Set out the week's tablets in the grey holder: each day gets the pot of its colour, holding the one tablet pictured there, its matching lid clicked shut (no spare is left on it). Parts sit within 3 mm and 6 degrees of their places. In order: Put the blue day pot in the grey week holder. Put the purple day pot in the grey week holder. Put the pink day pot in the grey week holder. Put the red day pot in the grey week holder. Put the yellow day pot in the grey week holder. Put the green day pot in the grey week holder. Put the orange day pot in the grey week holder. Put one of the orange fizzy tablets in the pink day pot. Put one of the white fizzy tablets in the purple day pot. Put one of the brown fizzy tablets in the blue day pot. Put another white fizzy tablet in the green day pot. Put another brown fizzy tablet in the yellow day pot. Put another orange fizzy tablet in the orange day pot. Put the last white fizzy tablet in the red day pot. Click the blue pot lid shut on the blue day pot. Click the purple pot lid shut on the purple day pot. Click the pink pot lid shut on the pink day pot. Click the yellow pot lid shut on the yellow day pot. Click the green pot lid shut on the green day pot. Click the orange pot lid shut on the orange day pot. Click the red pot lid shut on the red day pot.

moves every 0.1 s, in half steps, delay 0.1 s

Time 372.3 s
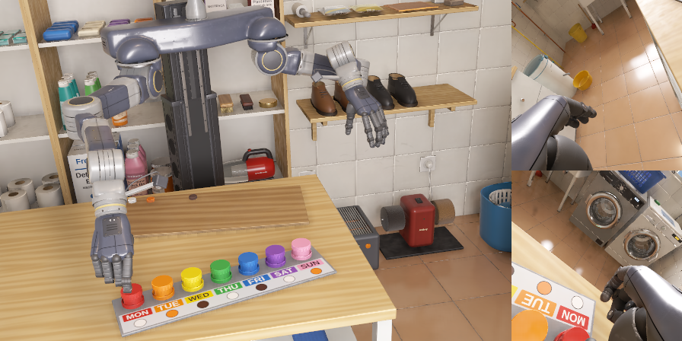C524 R430658480502600493520492402030t516516607i516578608m506544574r490541566l479539559e390605579 L564647625500600500453500588096t515512623i521394624m504394625r487393622l472396602e574626718

R487458579502504500500
R486460587504506500500
R486460591506506501500
R486462593506506501500
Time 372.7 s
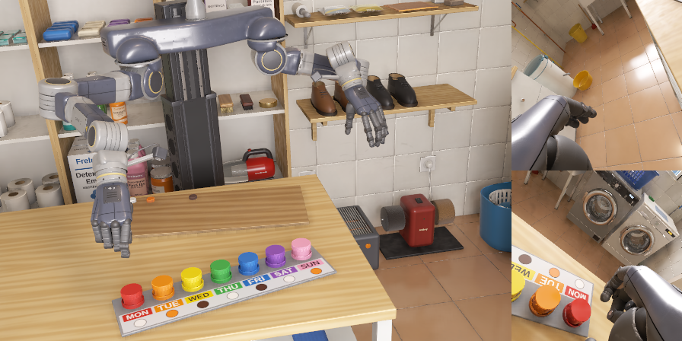C524 R427649497501600494516493401030t516516607i516578608m506544574r490541566l479539559e374595587 L564647625500600500453500588096t515512623i521394624m504394625r487393622l472396602e574626718

R486464593506506501500e448480542
R488466593506506501500e452500538
R488472587e457508536
R489482579504504500500
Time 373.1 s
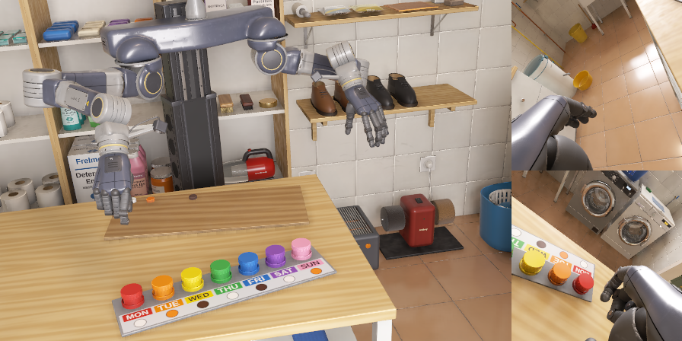C524 R424642517500600497511497401030t516516607i516578608m506544574r490541566l479539559e362590596 L564647625500600500453500588096t515512623i521394624m504394625r487393622l472396602e574626718

R491496561506504501500
R494506540506502501500
R496508520
hold
